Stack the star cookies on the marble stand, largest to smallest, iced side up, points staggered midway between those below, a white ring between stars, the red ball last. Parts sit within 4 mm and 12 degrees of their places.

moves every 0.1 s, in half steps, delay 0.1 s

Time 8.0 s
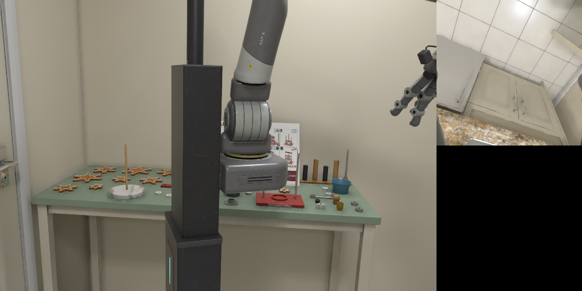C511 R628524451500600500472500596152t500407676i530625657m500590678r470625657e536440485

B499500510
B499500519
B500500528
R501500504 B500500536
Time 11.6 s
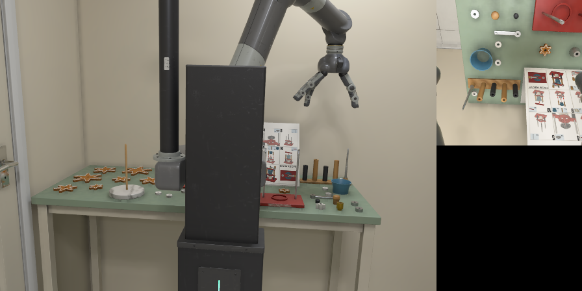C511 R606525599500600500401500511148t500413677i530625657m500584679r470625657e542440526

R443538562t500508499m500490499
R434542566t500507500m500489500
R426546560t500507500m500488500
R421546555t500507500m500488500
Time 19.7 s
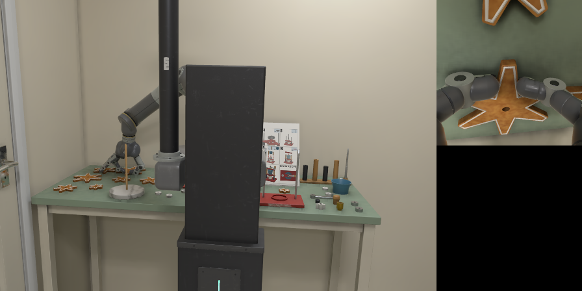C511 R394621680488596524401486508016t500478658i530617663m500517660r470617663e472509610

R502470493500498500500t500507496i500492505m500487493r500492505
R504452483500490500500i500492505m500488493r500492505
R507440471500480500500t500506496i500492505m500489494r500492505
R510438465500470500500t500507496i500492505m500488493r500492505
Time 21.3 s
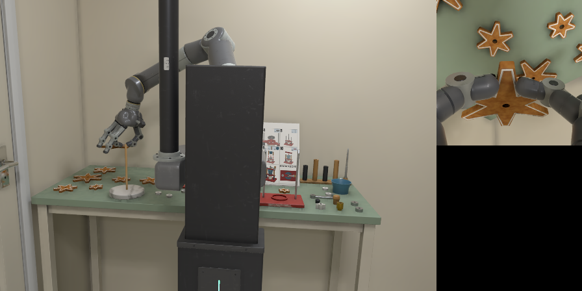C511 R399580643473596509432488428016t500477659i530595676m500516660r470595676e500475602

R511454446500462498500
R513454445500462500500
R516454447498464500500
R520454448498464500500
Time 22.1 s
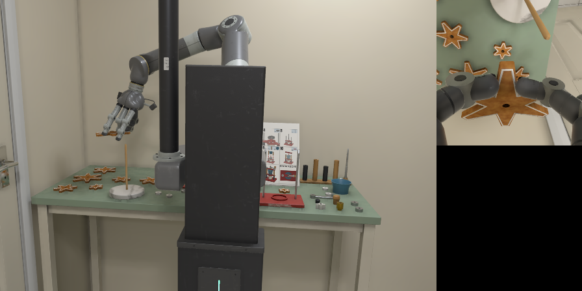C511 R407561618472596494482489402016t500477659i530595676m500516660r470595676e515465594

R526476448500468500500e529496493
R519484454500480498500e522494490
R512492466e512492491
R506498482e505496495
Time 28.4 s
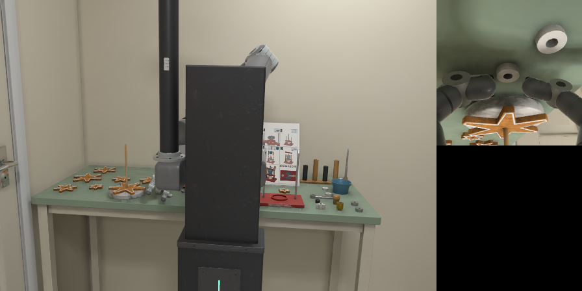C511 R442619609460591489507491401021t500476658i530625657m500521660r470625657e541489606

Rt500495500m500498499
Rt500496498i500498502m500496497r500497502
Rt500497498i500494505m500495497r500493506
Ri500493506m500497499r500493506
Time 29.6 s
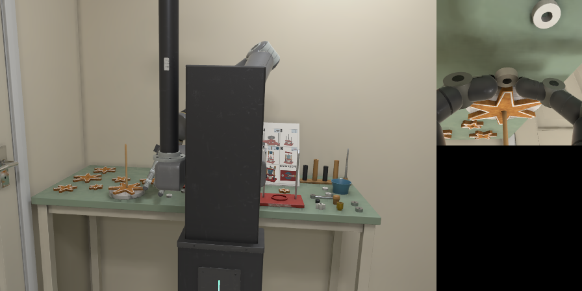C511 R439610609460591489508491401017t500476657i530610668m500517660r470607670e542485603

R464404495498490500500t500502499i500497502m500496498r500498501
R462402497498492500500t500503499i500494503m500495498r500495503
R460404498498492500500i500493504r500494504
R458406498498492500500i500492504m500494497r500493504
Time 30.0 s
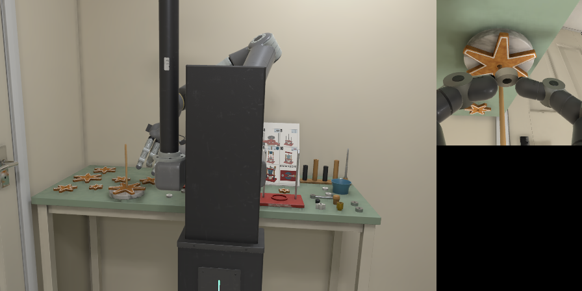C511 R432589608461591486513490401017t500476657i530605671m500516660r470605671e543478598

R451410496498492500500t500504499i500494503r500493504
R445418495498492500500t500505498i500495502m500493497
R441438496r500496502
R443462496498498500500
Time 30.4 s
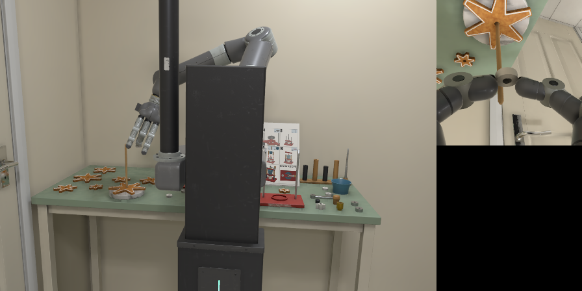C511 R422569607462591483519490402016t500476657i530597675m500516660r470597675e538473596

R454484497
R467498498
R484502500
R496500499
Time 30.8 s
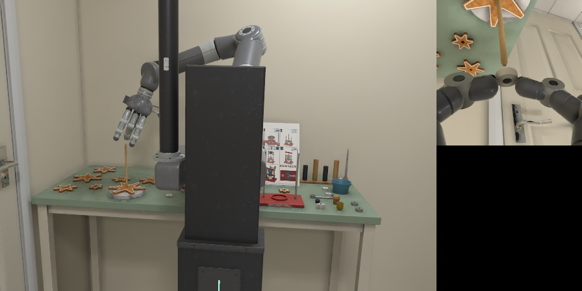C511 R411564606462591482520489403016t500477657i530596675m500516660r470595676e529472599

hold
hold
R500508502
R500518502
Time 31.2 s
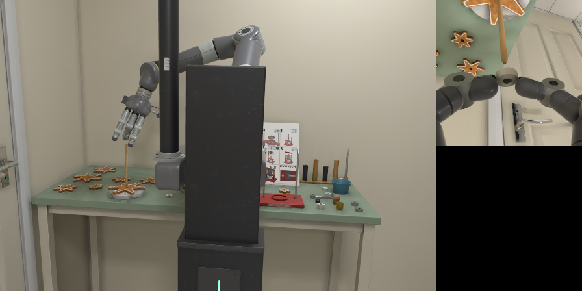C511 R411564606462591482520489403016t500477657i530596675m500516660r470595676e529473599

R500520500498500500500
R502518500
R502520500e499512511
R500522500e497512511
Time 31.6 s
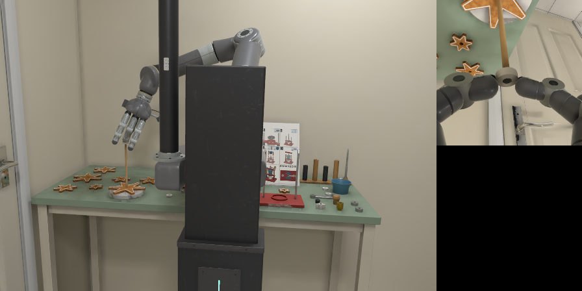C511 R411568606462591481520488403016t500477657i530596675m500516660r470595676e529474600

R500534500e493514512
R502548500e491520515
R502566501
R500578502
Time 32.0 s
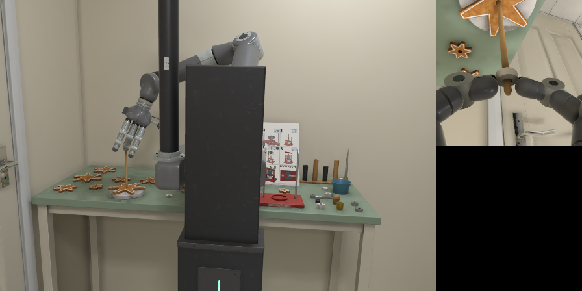C511 R411576606462591481520488403016t500477657i530596675m500516660r470595676e528478603

R500584502
R502584500
R502582500
R500578500
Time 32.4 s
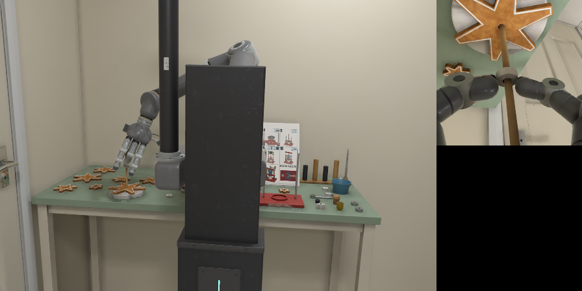C511 R411595606462590481520488403016t500477657i530596675m500516661r470595676e524486609

R500566500502500500500t500504499i500499501m500492496
R500552500
R500536500
R500524500500500500500
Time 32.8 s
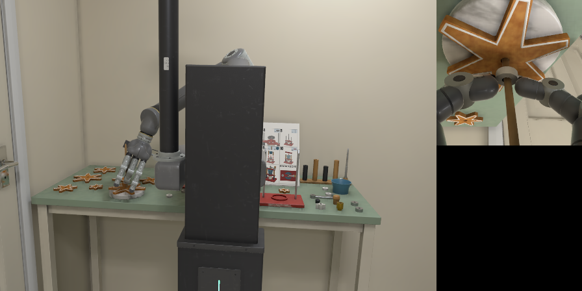C511 R411610606462591481521488403015t500477658i530595676m500516660r470595676e519493613

R500512502
hold
R500500500
hold
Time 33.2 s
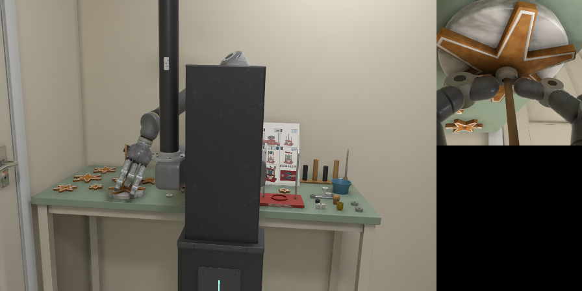C511 R411613606462591481521488403014t500477658i530595676m500515660r470595676e518494614

Rm500494498
R502500501t500501499m500498499
R502498501t500499500m500501500
R512492505t500497500m500502500
R524486513t500496500m500504499
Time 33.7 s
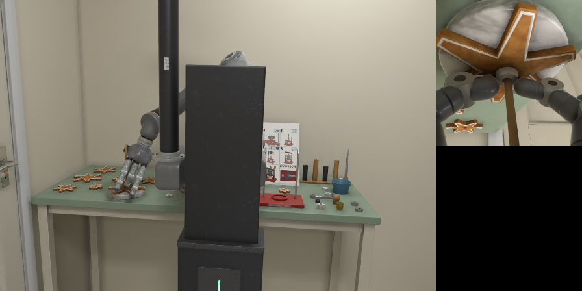C511 R411613606462591481521488403015t500477658i530595676m500516661r470595676e518494613

R536480528t500495500m500505500
R541476548t500494500i500515492m500509500r500514492
R536478571t500497500i500520489r500519489
R526482588i500519488r500522486e532528504
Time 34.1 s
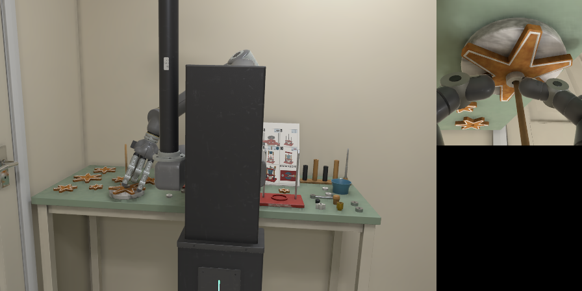C511 R418609613462591481520488403025t500472658i530598675m500521660r470598675e526493612

R510488598i500515489r500516489e511534512
R494492600i500511491r500510492e487534516
R474494595r500505495e462534520
R454496588501502498500i500504497r500502498e441534521
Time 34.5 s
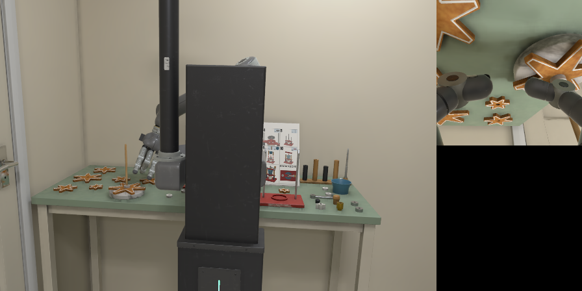C511 R421605634462590480521488403032t500471657i530620660m500526660r470622659e529500614

R433498572503510495500r500503497
R417500554502520491500r500503497
R404502536501524489500r500503497
R399506523501526487500r500503497
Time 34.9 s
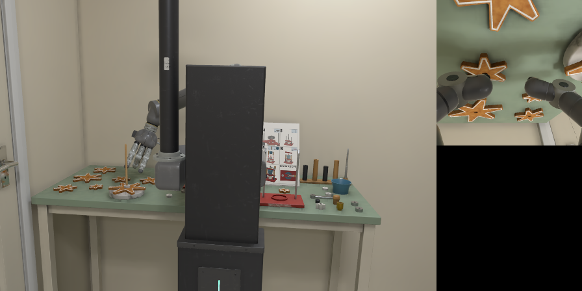C511 R407605650464592483514487402032t500471658i530625657m500526660r470619662e513506618

R396510512501526487500r500506494
R396514503501526489500
R397522499501526489500
R403528499500524490500
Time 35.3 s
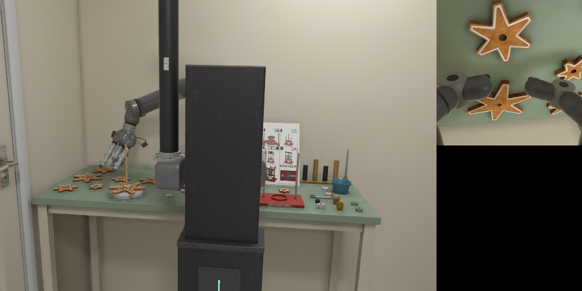C511 R385607654470595487494485401032t500471658i530624657m500526660r470619662e487510616

R417534498500518492500
R438536499501512496500
R461532499
R480526501
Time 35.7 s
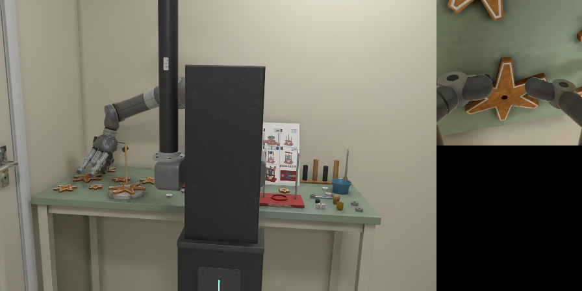C511 R367615654475596490479484404032t500471658i530624657m500526660r470619662e464521609

R492514500
R498504499502500500500
hold
hold
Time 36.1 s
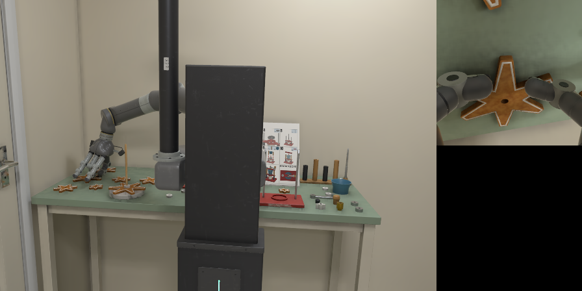C511 R364618654475596491479485403032t500471658i530624657m500526660r470619662e461525607

R500506502t500505500m500495500
R500514502
R500516502m500495500
R500510502t500503500m500495500
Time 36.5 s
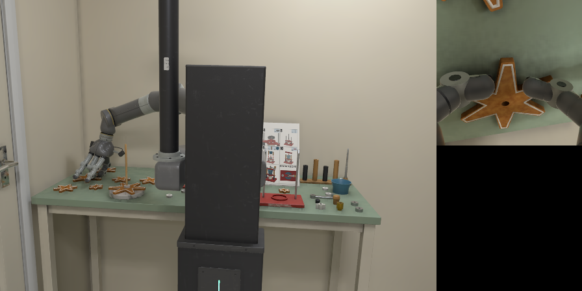C511 R364620654475596491479485403025t500474658i530624657m500523660r470619662e460526607

R502504500t500503500m500495500
Rt500503500m500495500
R500502500t500503500m500495500
Rt500504500m500495500
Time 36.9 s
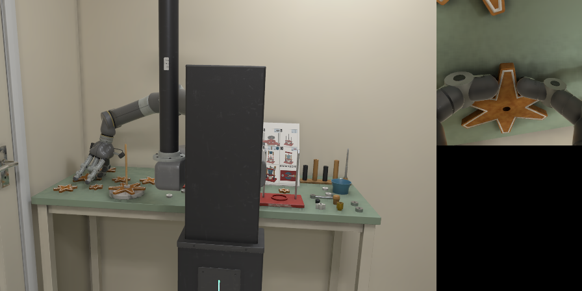C511 R365621654475596491479485403016t500477658i530624657m500517660r470619662e460527607

Rt500501499m500495497r500505495
R500502498t500507496i500497503m500486492r500502498
Rt500512492i500493506m500478485r500499501
R500500498t500514492i500491508m500476484r500495504
R501488498t500516492i500492506m500474484r500494504
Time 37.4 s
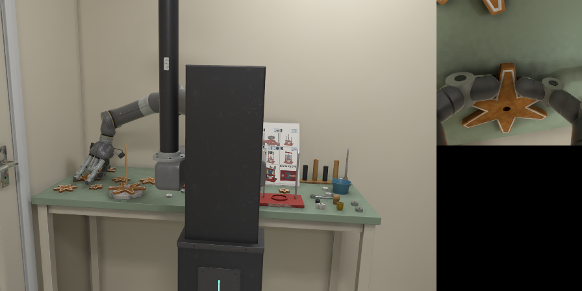C511 R364621654475596491479486403015t500478658i530621660m500516661r470617664e460527607

R505472495t500512494i500491506m500479488r500493505
R513452486500504502500t500509495i500492506m500485491r500492505e535452516
R525438475500506502500t500508496m500488494r500492505e555434521
R541430465500506500500t500509495i500501499m500487493
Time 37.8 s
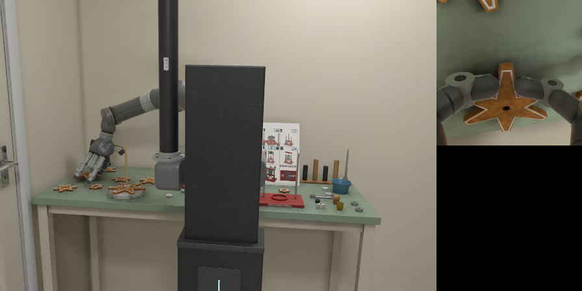C511 R366616653475596491477485404014t500478659i530606671m500515661r470609669e464521609

R550428454500508500500t500510494m500484491r500495503
R555428449500510500500t500512493m500482489
R557430449500510500500t500513492i500497501m500480487
R557432449500510500500t500515492i500496502m500478486
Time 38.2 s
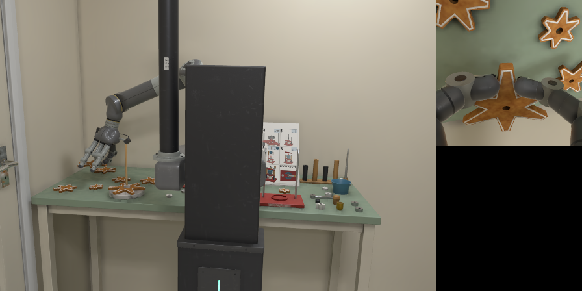C511 R376600644474596495471487405014t500478659i530607671m500515661r470602673e480500611

R560432450498510500500t500516490i500495503m500476484
R560432450498508500500i500494503
R560432450500508500500e564430468
R559434448500510498500i500497501
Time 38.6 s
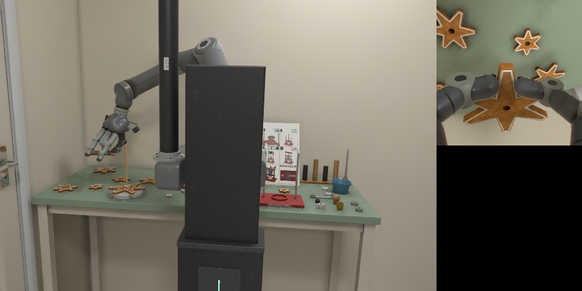C511 R389585632472596498464487408014t500478659i530601674m500515661r470602674e495481605

R559436446500510498500i500497501
R558438442498510500500
R561444439498510500500i500497501
R563456437500508500500
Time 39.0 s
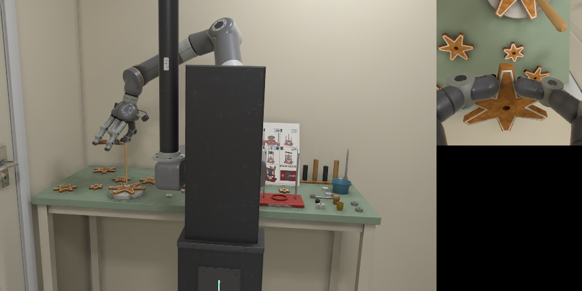C511 R402571620472596501457488411014t500478659i530596676m500515661r470602674e508465595

R560466436500508500500
R553482441
R546496452498502499500
R533502465
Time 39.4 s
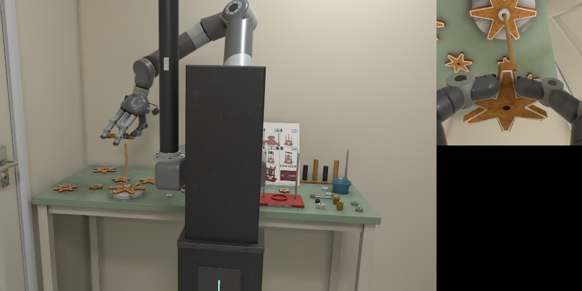C511 R416564607472596503451489413014t500478659i530594676m500515661r470602674e519453580

R521504476
R512502489t500515491m500478486r500499500
R504500499t500512493i500497501m500483490r500498501
Rt500508495m500488494r500497501
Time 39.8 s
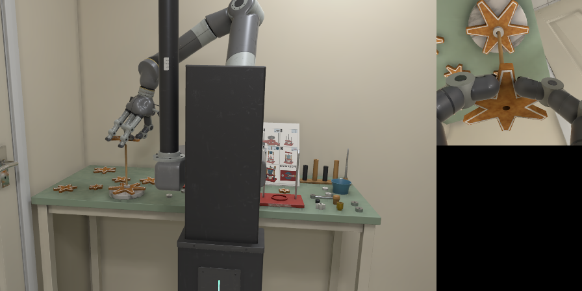C511 R421565601472596503451488414014t500478659i530594676m500515661r470601674e523450575

Ri500499501r500497501
Ri500501500
Rr500497501
R500504500502502500500
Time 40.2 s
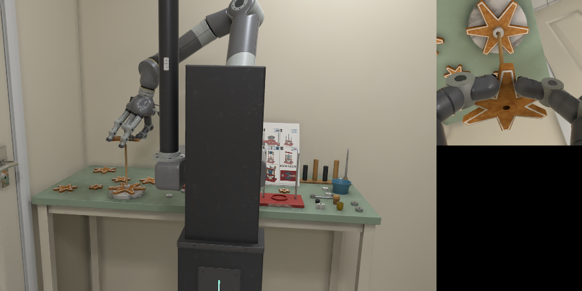C511 R421565601472596502451488414014t500478658i530593677m500515661r470597675e523450575

R500512498
R499518496
R502518500
R502518501
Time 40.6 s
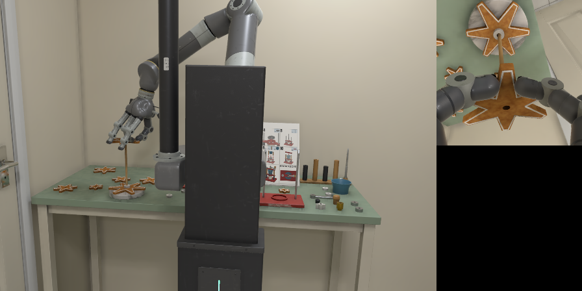C511 R421567601473596503450489414014t500478658i530593677m500516661r470595676e522450576

R500518500
R500524498
R500532500
R500540500t500509495i500501499m500487492
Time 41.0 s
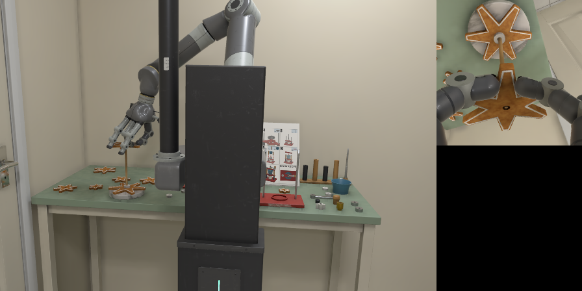C511 R421572601473596503450489414014t500478658i530593677m500516661r470595676e520451578

R500546500
R500548500t500510494m500484491
R500548500t500512493m500482489
R502548500t500513492m500480487
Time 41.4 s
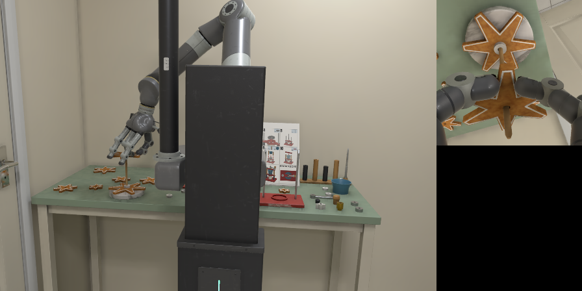C511 R421582601473596503450489414014t500478658i530594676m500516661r470595676e515454582

R502548500t500515491m500478486
R500548500t500516490m500475484
R500548500
R502550500r500499500
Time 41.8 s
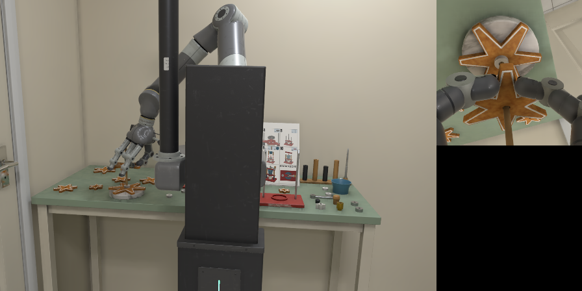C511 R421593601473596503450489414014t500478658i530594676m500515661r470595676e509458587

R502550500e467516516
R500548500e467516515
R500546500e464516511
R500538500e467512506
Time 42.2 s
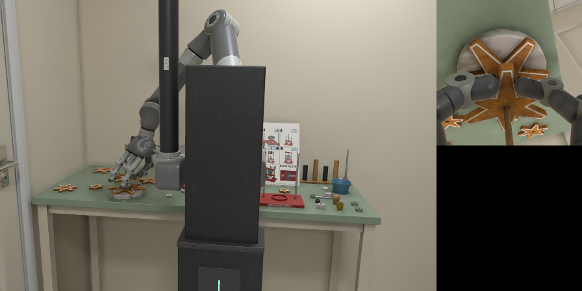C511 R421605601473596503450489414014t500478658i530594676m500515661r470594676e502462591

R500528500e474508504
R502516500e484504502
R502506500t500515491m500478486e492500500
Rt500512493i500498501m500483490r500498501e498500499
